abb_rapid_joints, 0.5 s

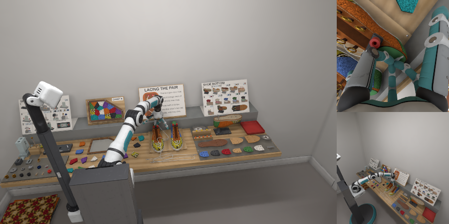R joints 26 61 46 8 73 -8, 732 -286 119, 6 12 -99, 94 -34 2, 1, tips 0 -9 132, 106 -35 135, 7 7 133, -6 4 134, -107 -35 134. Torso joints 692. Base. Camera -833 -279 1203, 85 -6 -53, -10 -99 -5
MoveAbsJ [25.8,60.9,45.6,8.1,73.3,-8.4], vmax, fine, tool0;
g_MoveTo 1.4;
Set_thumb [0.0,-9.3,132.4];
Set_index [106.2,-34.6,135.1];
Set_middle [6.5,7.2,133.3];
Set_ring [-5.7,4.2,134.0];
Set_little [-106.5,-34.6,134.1];
Set_torso [692.5];
Set_base [0.0,0.0,0.0];

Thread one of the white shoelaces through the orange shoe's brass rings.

MoveAbsJ [25.7,59.4,44.7,8.0,75.7,-8.1], vmax, fine, tool0;
g_MoveTo 0.0;
Set_thumb [0.0,-5.4,129.7];
Set_index [100.3,-32.6,140.0];
Set_middle [2.8,3.9,130.4];
Set_ring [-1.0,0.5,129.6];
Set_little [-94.6,-30.8,142.2];
Set_base [-0.2,-0.2,0.0];
